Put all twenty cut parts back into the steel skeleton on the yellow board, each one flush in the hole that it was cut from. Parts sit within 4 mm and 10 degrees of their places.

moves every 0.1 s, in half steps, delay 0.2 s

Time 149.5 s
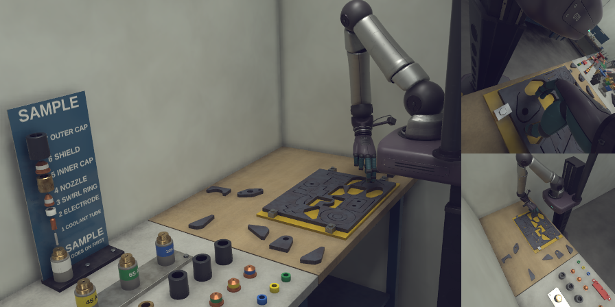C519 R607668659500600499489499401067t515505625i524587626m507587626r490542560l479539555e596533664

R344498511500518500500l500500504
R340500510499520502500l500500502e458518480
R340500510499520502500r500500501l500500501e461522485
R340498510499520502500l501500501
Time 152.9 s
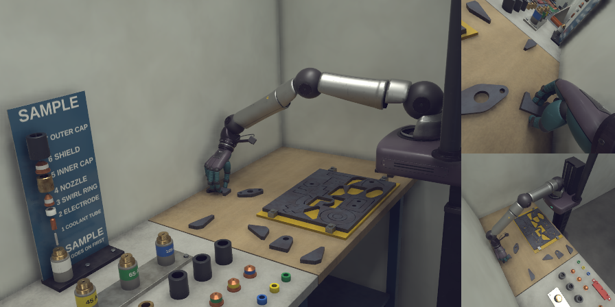C519 R478677669499600498438498422027t515524625i524565626m507565626r490540566l479539560e558582651

Rt502520493i498489496m499488495r500500497l500500497
Rt504531486i497482492m499482491
Rm499484492r500500497l501500497
R504486500t504533486i497482493m499483492r500500497l501501498
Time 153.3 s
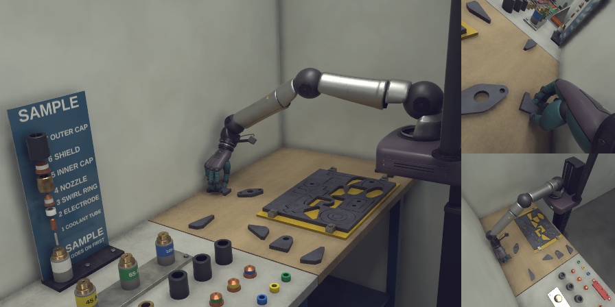C519 R478677669499600498438498422018t515529625i524561626m506562625r490540565l479539559e558583651

R504464500l501501498
R503446499r500500497l500500498e506464502
R502434501
R502444501t503531487i497483494r500501497l500500498
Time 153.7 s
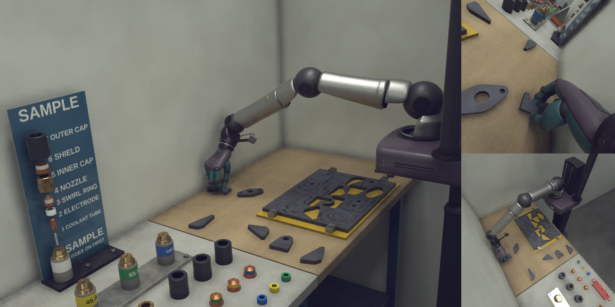C519 R478676669499600498438498422016t515529624i524560625m507561625r490540561l479540555e558581651

R504464501t503530488i497484494m498484493l500501498
Rt503529488i497485494r500501498
Rt503528489m498485493r500501498l500501499
Rt503527490i498486495l500501499
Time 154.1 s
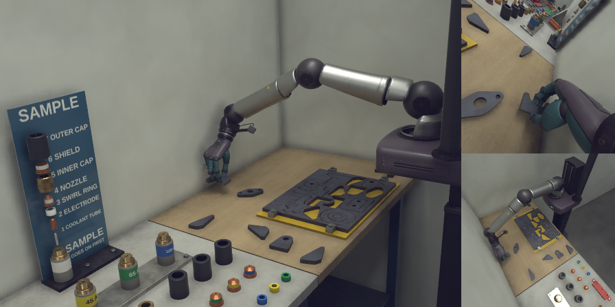C519 R478667669498600498438498422016t515529624i524559625m508561625r490540558l479540553e559574651

Rt503526490i498487495m498486493r499501499l500501499
Rt503525491r499502499
R503496499m497487494
R503488499500506500500t502524491
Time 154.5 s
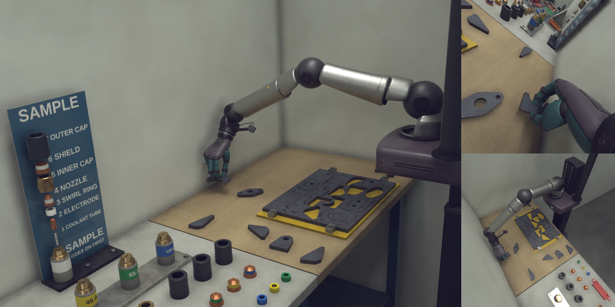C519 R478666669499600498438498422016t515529624i524559625m508560626r490542556l478542551e559574651

R503476499500512500500
R514460503500524500500
R534450511502534501500t502526491m500487494
R559452520502542501500t502527490i498486495
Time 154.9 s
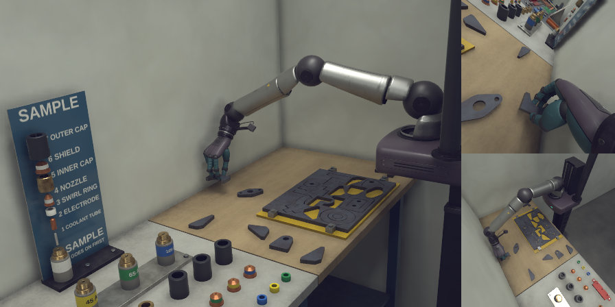C519 R478664669499600498435498424016t515529624i523560626m505560626r490543556l478542551e559572650

R582468527502546501500
R595486532501548498500
R602494535501548498500
R605496534501548498500e551428507
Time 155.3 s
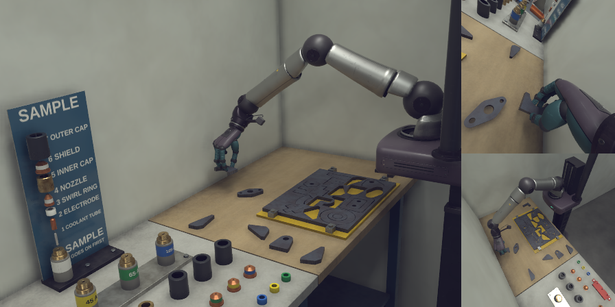C519 R488658672498600500418498442016t515529624i524559626m506560626r490543556l478542551e564556647

R605496534503548499500e554434510
R606498532503548499500
R603498533503548499500
R603498533501548498500
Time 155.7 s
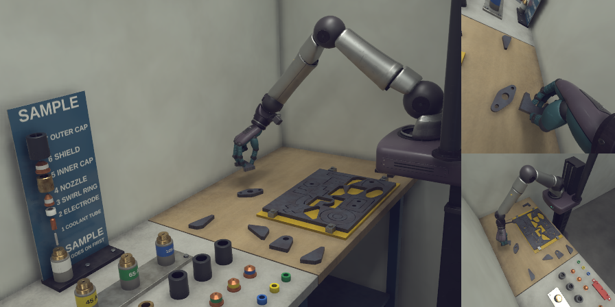C519 R505658678499600501405499468016t515529624i524559626m506560626r490543556l478542551e573543648

R603498533501548498500
R603498533501548498500t502526491i498487495
R602498535501548498500
R602498535501548498500
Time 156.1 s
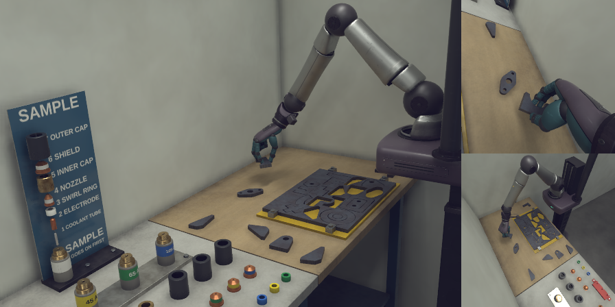C519 R522658684499600502400500496016t515529624i524559626m506560626r490543556l478542551e582534650

R602498535501546498500
R603498533501548496500
R603496533501548498500
R603498533501548498500
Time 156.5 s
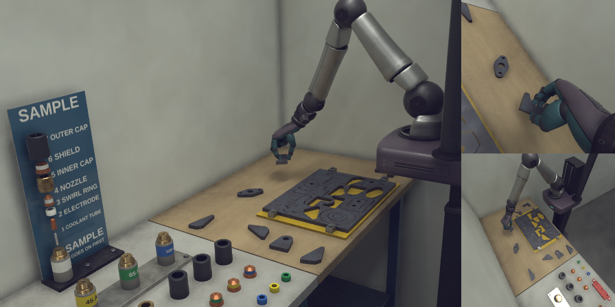C519 R539658689501600502403500524016t515529624i524559626m506560626r490543556l478542551e589529650

R602498535501548498500
R599498533501546496500
R589498530501546498500
R574498524501540498500
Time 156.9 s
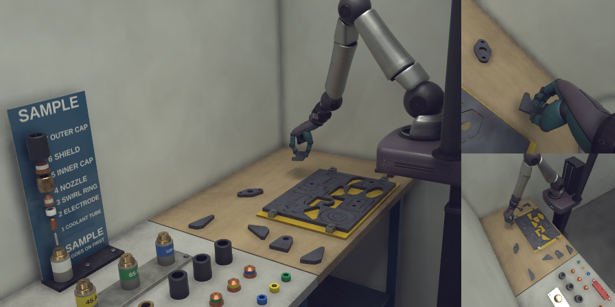C519 R557658695502600502414501551016t515529624i524559625m506560626r490543556l478542551e591526648

R557498518501532498500
R538498512501520498500
hold
R510498502
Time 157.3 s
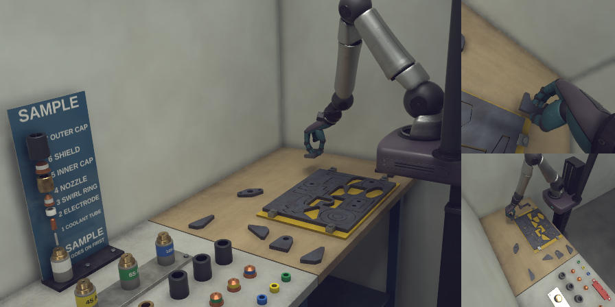C519 R568658699503600501426502567016t515529624i524559625m506560626r490543556l478542551e591525647

R504498500
hold
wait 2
B497505500
B491512500
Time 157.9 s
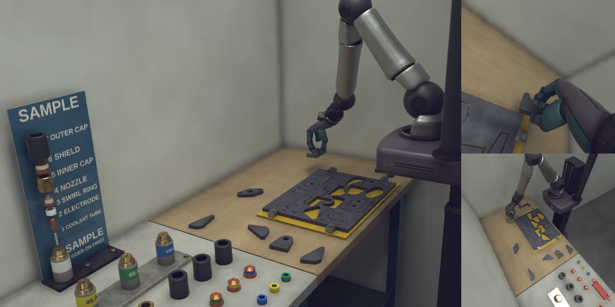C519 R570658700504600501429502570016t515529624i524559625m506560626r490543556l478542551e591525647

B483522500
Rt501525491 B477531500
B472539500
B467545500
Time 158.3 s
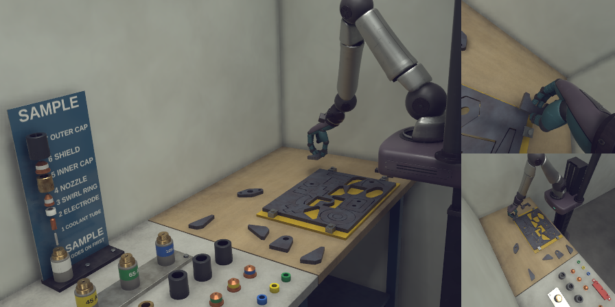C519 R571658693504600501429502570016t515529624i524559625m506560626r490543556l478542551e592525641

B463550500
B461553500
Rt502526491 B460555500
B459556500
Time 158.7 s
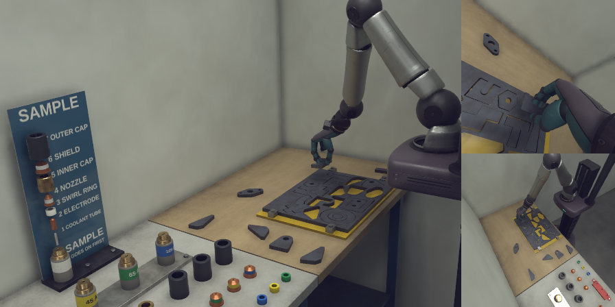C519 R571658668504600501429502570016t514529624i524559625m506560626r490543556l478542551e592525618

B460555500
B462551500
B465547500
B469541500
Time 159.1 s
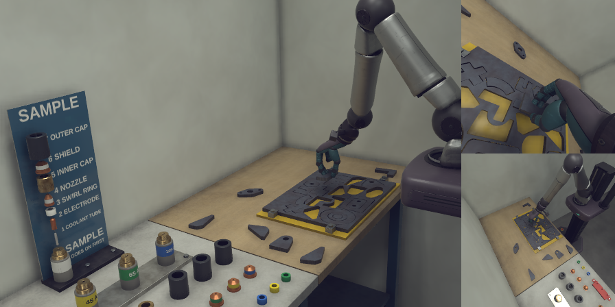C519 R571658639504600501429502570016t514529624i524559625m506560626r490543556l478542551e591525590

B475535500
B481527500
B487518500
B493509500
